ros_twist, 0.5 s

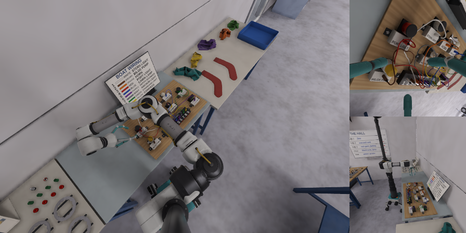R 485 9 189, 16 -62 -77, 19 -74 64, 80, tips 0 -46 200, 40 23 199, -40 23 199. Base. Camera 34 -41 1099, 38 -27 -89, -59 -81 0

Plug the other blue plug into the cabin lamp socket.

twist: {linear: {x: -0.017, y: 0.038, z: -0.004}, angular: {x: 0.00, y: 0.00, z: 0.00}}
gripper: {position: 0.080}
thumb: {thumb_x: 0.000, thumb_y: 0.000, thumb_z: 0.000}
index: {index_x: 0.000, index_y: 0.000, index_z: 0.000}
middle: {middle_x: 0.000, middle_y: 0.000, middle_z: 0.000}
cmd_vel: {linear: {x: 0.000, y: 0.000}, angular: {z: 0.000}}
